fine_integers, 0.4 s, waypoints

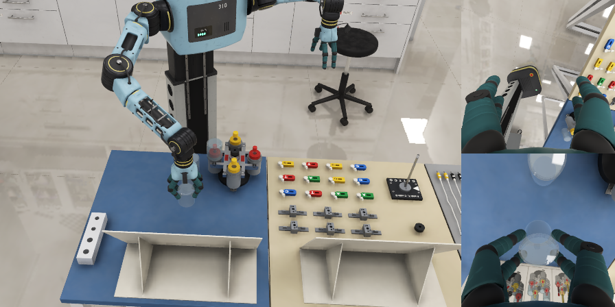R 545 -309 105, 1 0 -100, 35 94 0, 38, tips 19 -26 130, 19 28 131, -19 28 131, -19 -26 130. L 303 389 305, 0 0 -100, 96 -26 0, 112, tips 19 66 131, 19 -66 131, -19 -66 131, -19 66 131. Base. Camera 1500 -667 1226, -64 35 -68, 46 89 2
54502,-30921,10521,5549,30865,41,3763,1937,-2588,12996,1857,2795,13054,-1857,2758,13077,-1857,-2615,13016,30265,38941,30540,-24971,-19040,45,11170,1856,6609,13105,1857,-6609,13104,-1857,-6609,13104,-1857,6614,13101,0,0,0

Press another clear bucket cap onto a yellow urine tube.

56031,-19680,20298,872,31348,47,2315,1867,-421,12218,1857,-633,11589,-1857,-670,11597,-1857,654,11568,30292,38998,30516,-24967,-19035,46,11170,1856,6610,13104,1857,-6609,13104,-1857,-6609,13104,-1857,6614,13101,10,-2,-2
